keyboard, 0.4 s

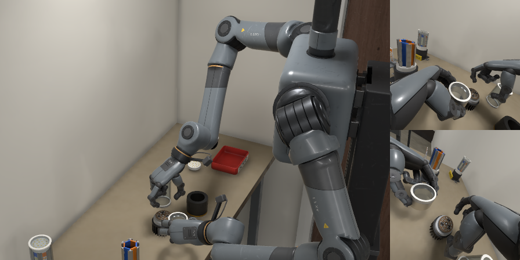R -59 1102 1477, 1 100 -2, -87 0 -49, 34, tips 17 12 112, 27 81 113, 6 44 75, -13 40 66. L -20 1105 1370, -15 56 81, 98 0 18, 49, tips 17 -13 124, 26 -79 124, 6 -78 124, -14 -42 57. Camera 1198, 1 50 87, 100 -3 0

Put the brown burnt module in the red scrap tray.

R> a11 f4 s9 e13 L> x15
